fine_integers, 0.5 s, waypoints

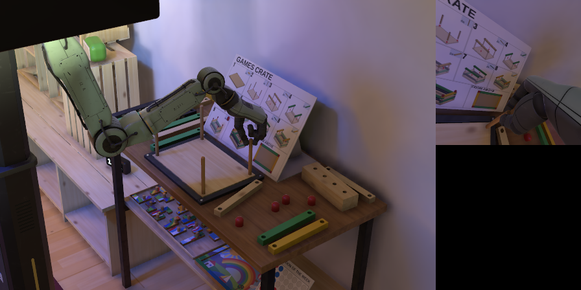R 623 -155 144, 2 -1 -100, 86 -51 2, 0, tips 22 43 149, 21 70 151, 8 54 84, -13 50 75. Base. Camera -605 -1615 1289, 51 68 -52, 80 -60 0
62261,-15508,14364,27138,15422,177,0,2179,4288,14859,2133,6965,15096,829,5364,8422,-1347,5020,7511,0,0,0

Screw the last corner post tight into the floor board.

62222,-15456,14395,27142,15423,173,123,1013,4231,14862,3276,6870,15098,829,5360,8376,-1346,5019,7522,-6,0,-4
